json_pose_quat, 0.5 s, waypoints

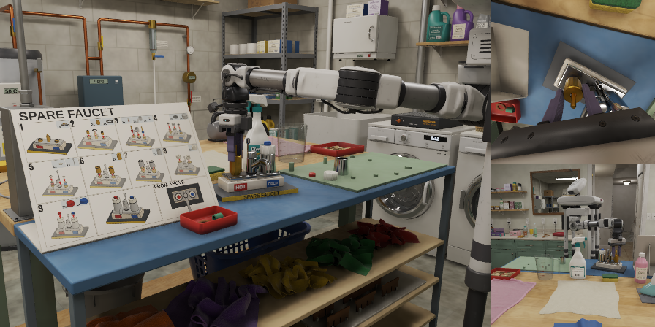R 686 441 972, 0 0 -100, 53 -85 0, 34. Base. Camera -339 1082 1208, 82 -54 -21, -55 -84 1
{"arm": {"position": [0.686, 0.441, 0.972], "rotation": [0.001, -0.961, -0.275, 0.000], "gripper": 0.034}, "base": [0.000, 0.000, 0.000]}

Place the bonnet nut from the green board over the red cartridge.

{"arm": {"position": [0.686, 0.440, 0.973], "rotation": [0.001, -0.959, -0.282, 0.000], "gripper": 0.049}}
